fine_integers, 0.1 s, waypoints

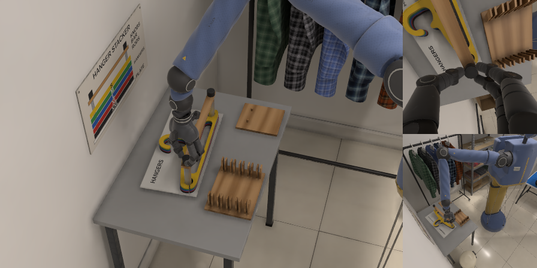R 338 -862 949, 0 1 -100, -15 99 1, 21, tips 0 -22 176, 15 22 178, -15 20 178. Base. Camera 1211 302 2504, -45 -55 -71, -75 66 -3
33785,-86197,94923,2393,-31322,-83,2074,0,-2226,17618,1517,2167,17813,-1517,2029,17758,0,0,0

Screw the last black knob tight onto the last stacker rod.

33502,-86217,94923,-9860,-29765,-127,651,0,-793,17085,1517,870,17390,-1517,1070,17369,0,0,5
